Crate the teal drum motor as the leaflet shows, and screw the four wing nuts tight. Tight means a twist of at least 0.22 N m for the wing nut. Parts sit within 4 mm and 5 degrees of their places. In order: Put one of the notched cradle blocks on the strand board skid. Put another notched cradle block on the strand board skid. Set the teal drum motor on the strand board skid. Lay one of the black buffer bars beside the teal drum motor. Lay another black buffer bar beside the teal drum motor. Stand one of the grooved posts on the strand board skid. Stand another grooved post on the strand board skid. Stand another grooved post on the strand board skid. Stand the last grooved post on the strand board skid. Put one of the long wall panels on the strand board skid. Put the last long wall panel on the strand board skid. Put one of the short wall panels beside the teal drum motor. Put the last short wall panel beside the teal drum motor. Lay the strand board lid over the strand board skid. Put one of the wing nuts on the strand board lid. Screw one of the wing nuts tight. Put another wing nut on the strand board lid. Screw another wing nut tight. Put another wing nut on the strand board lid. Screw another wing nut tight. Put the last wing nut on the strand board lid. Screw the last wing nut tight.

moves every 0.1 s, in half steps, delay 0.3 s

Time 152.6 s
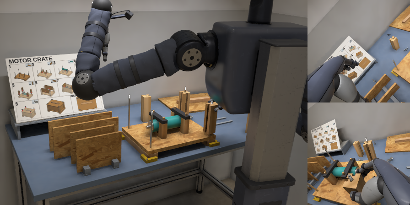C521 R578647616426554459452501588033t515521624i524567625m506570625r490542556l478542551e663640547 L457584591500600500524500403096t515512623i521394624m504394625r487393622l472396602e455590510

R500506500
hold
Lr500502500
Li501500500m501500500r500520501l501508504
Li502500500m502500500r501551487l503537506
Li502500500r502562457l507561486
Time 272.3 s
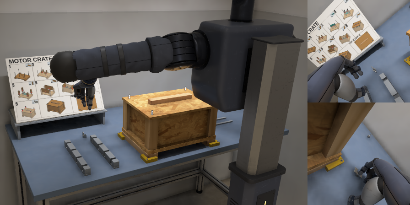C521 R571682680500600500419499559037t515511625i515584625m506544574r490540566l479539560e655609624 L440639594500600500547500412027t515474625i523432625m506432626r490460566l478461560e444572494

R506504495
R508504496
R508506496i500495500
R508506496
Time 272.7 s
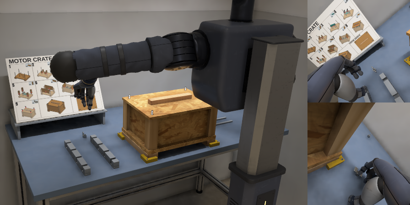C521 R572682679499600501419499559038t515511625i515585626m506544574r490540566l479539560e656608624 L440639594500600500547500412027t515474625i523432625m506432626r490460566l478461560e444572494

R508508494i500495499
R510508495i500496499
R507504498i500500499
R505500497i500503500
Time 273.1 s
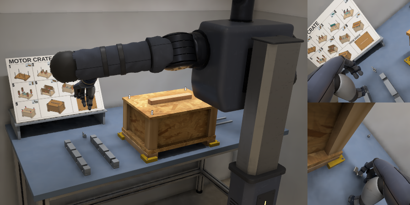C521 R573682678499600501419499559036t515511625i515581626m506544574r490540566l479539560e657608623 L440639593500600500547500412027t515474625i523432625m506432626r490460566l478461560e444572494

R504502495
R504502495
R505504497
R507500498
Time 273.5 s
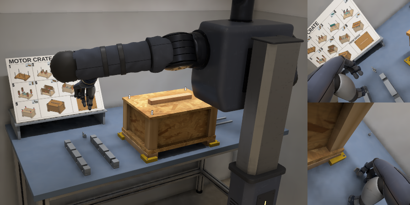C521 R575683678500600500419500559036t515511625i515580625m506544574r490540566l479539560e658608623 L440639594500600500547500412027t515474625i523432625m506432626r490460566l478461560e444572494

R508494496
R508488496
R508482496
R505476497
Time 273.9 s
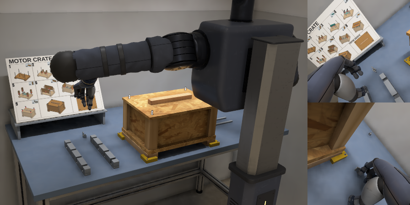C521 R576683677500600500419500559036t515511625i515582625m506544574r490540566l479539560e659608622 L440639594500600500547500412027t515474625i523432625m506432626r490460566l478461560e444572494

R503474499
R500482500
hold
hold
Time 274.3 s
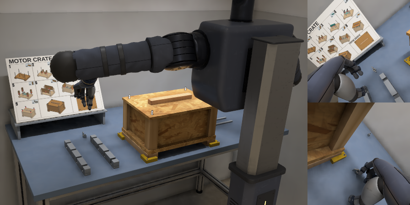C521 R577679676500600500419500559036t515511625i515582625m506544574r490540566l479539560e662605622 L440639594500600500547500412027t515474625i523432625m506432626r490460566l478461560e444572494

hold
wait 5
R500496500
R500480500
R500466500e510482507
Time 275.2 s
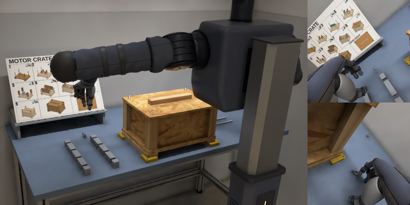C521 R577678676500600500419500559036t515511625i515582625m506544574r490540566l479539560e662605622 L440639594500600500547500412027t515474625i523432625m506432626r490460566l478461560e444572494

R501474498e508484507
R503492499
hold
hold
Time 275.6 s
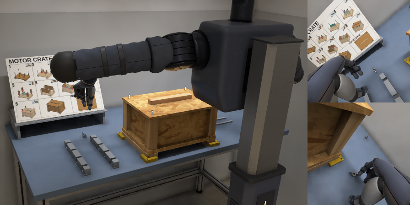C521 R577673676500600500419500559036t515511625i515582625m506544574r490540566l479539560e664602623 L440639594500600500547500412027t515474625i523432625m506432626r490460566l478461560e444572494

hold
hold
R487504509500490500500t500508500i500492500
R476508518500480500500t500504500i500496500
R465512527500470500500t501516498i501485498m500500498r500500498l500501498
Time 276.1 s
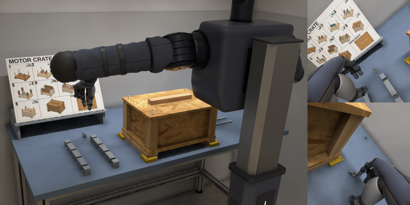C521 R578673676500600500419500559036t515511625i515582625m506544574r490540566l479539560e664602623 L440639594500600500547500412027t515474625i523432625m506432626r490460566l478461560e444572494

R459512531500464500500t500504500i500495500m500499500r499500500l500501500
R462508528500468500500t500503500i500497500
R471506518500476500500t500505499i500495499r500500501
R487504509500486500500t501520495i502481495m500500497r500500497l500500498
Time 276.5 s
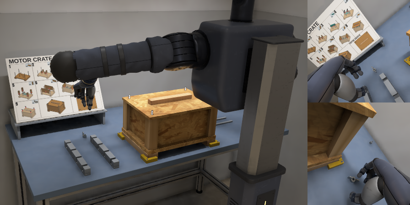C521 R570675681500600500409500541018t515523624i516570624m506544573r490540565l479539559e654603628 L440639594500600500547500412027t515474625i523432625m506432626r490460566l478461560e444572494

R497500503t500504499i500497500m500501500r500500499l500499500
Rt500493501i499508502r500500501
Rt499488503
R500504500
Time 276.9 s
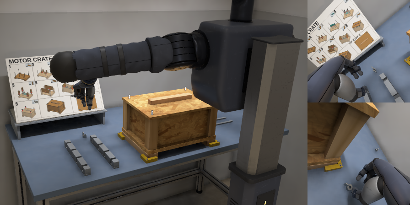C521 R567676684500600499405500530001t516534622i517559622m506543572r490540564l478539558e648604630 L440639594500600500547500412027t515474625i523432625m506432626r490460566l478461560e444572494

R502522501
R504540501502502501500
R502546501
R500540500
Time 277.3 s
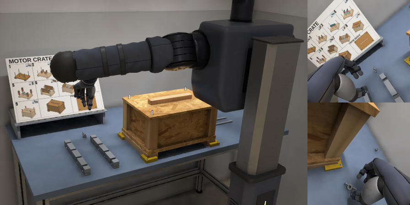C521 R567678684500600500405500530020t515522625i515571625m506544574r490540566l478539560e648605630 L440639594500600500547500412027t515474625i523432625m506432626r490460566l478461560e444572494

R500526500
R500508500
Rt500501500
hold
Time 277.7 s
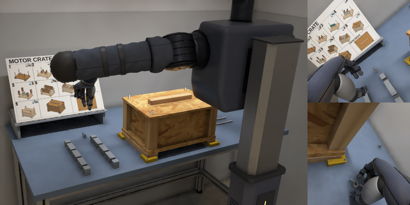C521 R567686684500600500405500531020t515522625i515571625m506544574r490540566l478539560e645609629 L440639594500600500547500412027t515474625i523432625m506432626r490460566l478461560e444572494

Rt500506500i500497500
Ri500496500
Rt500506500
Rt500505500i500496500
Rt500505500i500496500
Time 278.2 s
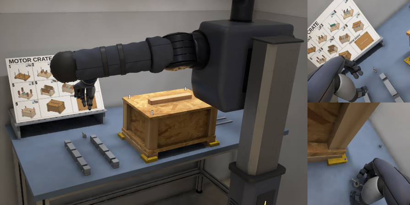C521 R567686684500600500405500531017t515525625i515570625m506544574r490540566l478539560e645609629 L440639594500600500547500412027t515474625i523432625m506432626r490460566l478461560e444572494

Rt500505499i500496500
Rt500506499i500496500
Rt500505500i500496500
Rt500500499i500499500
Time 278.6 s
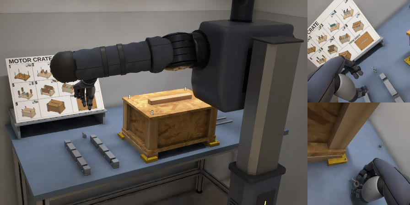C521 R567686684500600500405500531008t515531625i516565625m506544574r490540566l478539560e645609629 L440639594500600500547500412027t515474625i523432625m506432626r490460566l478461560e444572494

Rt500504498i500495498m500500499r500500499l501501499
Rt501508497i501491497m500500497r500500497l501500497
Rt501511497i501490497l501500497
R500496500t501509498i501493498m500500497r500500497l501500497
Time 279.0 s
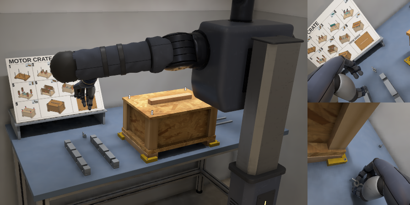C521 R567686684500600500405500531006t515533624i515563626m506544574r490540566l478539559e645609629 L440639594500600500547500412027t515474625i523432625m506432626r490460566l478461560e444572494

R500474500t500504499i500496499m500500497r500500497l501500497
R500448500t500503499i500497499m500500497r500500497
R500428500m500500497l500501498
R501418498m500500497r500501498
